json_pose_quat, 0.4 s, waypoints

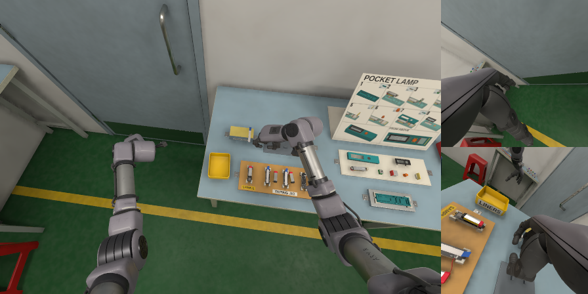R 498 -299 881, 0 0 -100, 58 81 0, 8, tips 15 30 108, 22 63 109, 5 43 74, -11 40 66, -27 37 60. L 663 219 834, 3 20 -98, -93 -34 -10, 96, tips 15 12 123, 26 -105 124, 5 -106 125, -16 -106 122, -40 -102 103. Base. Camera 218 -18 1644, 40 -12 -91, -29 -96 0
{"right": {"position": [0.498, -0.299, 0.881], "rotation": [0.002, -0.305, -0.952, -0.002], "gripper": 0.008, "thumb": [0.015, 0.030, 0.108], "index": [0.022, 0.063, 0.109], "middle": [0.005, 0.043, 0.074], "ring": [-0.011, 0.040, 0.066], "little": [-0.027, 0.037, 0.060]}, "left": {"position": [0.663, 0.219, 0.834], "rotation": [0.091, -0.818, 0.566, 0.045], "gripper": 0.096, "thumb": [0.015, 0.012, 0.123], "index": [0.026, -0.105, 0.124], "middle": [0.005, -0.106, 0.125], "ring": [-0.016, -0.106, 0.122], "little": [-0.040, -0.102, 0.103]}, "base": [0.000, 0.000, 0.000]}

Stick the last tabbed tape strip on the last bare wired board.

{"right": {"position": [0.592, -0.269, 0.881], "rotation": [0.002, -0.301, -0.954, -0.001]}, "left": {"position": [0.663, 0.219, 0.833]}}
